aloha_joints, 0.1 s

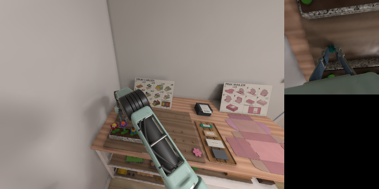R joints -49 60 -12 64 12 57 23, 497 439 49, 0 0 -100, 24 -97 0, 22. Torso joints 385. Base. Camera 6 156 718, 79 19 -58, 24 -97 0
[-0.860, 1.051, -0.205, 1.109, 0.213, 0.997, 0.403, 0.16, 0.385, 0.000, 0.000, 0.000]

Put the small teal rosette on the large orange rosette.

[-0.869, 0.931, -0.227, 1.248, 0.220, 0.982, 0.328, 0.14, 0.385, 0.000, 0.000, 0.000]
